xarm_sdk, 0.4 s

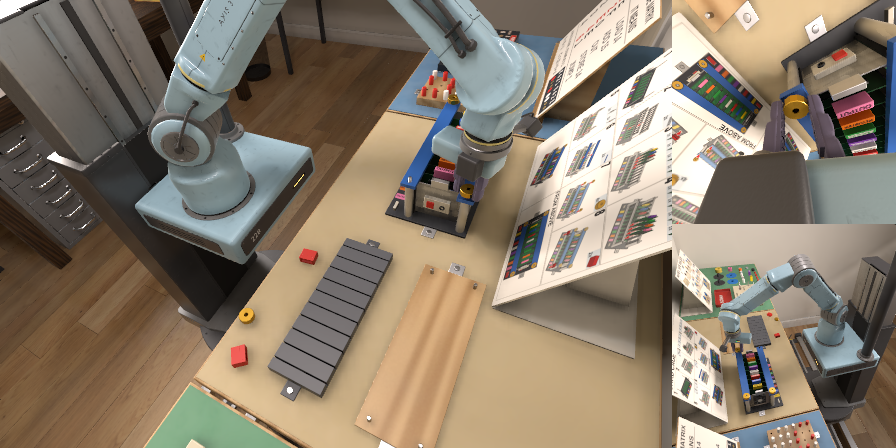R 587 81 113, 2 -1 -100, -94 34 -2, 24. Base. Camera 632 -383 567, -37 53 -76, 88 46 -11
arm.set_servo_cartesian([587.2, 81.3, 113.2, -179.0, -0.1, -109.9])
arm.set_gripper_position(283)
base.move(0.0, 0.0, 0.0)

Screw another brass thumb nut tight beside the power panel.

arm.set_servo_cartesian([580.1, 71.5, 113.6, -178.5, 0.2, -162.0])
arm.set_gripper_position(4)
